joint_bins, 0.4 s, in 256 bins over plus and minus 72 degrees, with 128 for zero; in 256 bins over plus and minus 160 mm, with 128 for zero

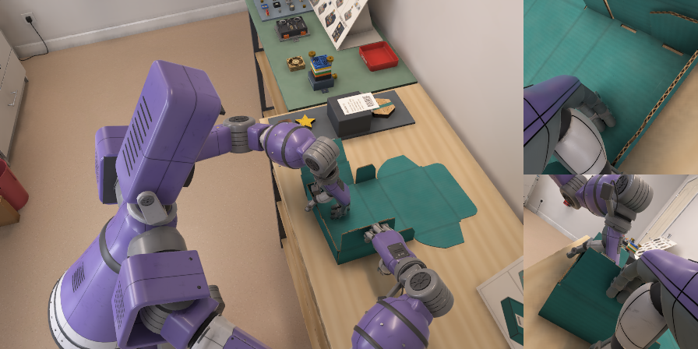R joints 92 53 -49 82 123 -76 -64, 541 -186 964, 4 38 -92, 9 92 38, 61, tips 15 10 125, 21 84 125, 4 86 125, -13 85 122. L joints 99 20 -63 93 62 -101 39, 503 18 889, -41 17 -90, -82 36 44, 62, tips 16 -2 124, 21 -78 125, 4 -81 124, -12 -80 121. Torso joints 364. Base. Camera 200 -595 1898, 15 62 -77, 93 -34 -10

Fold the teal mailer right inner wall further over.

116 117 134 125 135 139 118 169 128 127 128 128 128 128 128 129 129 128 129 128 128 128 128 128 128 128 128 169 128 128 128 128 128 128 128 128 128 128 128 128 128 128 128 128
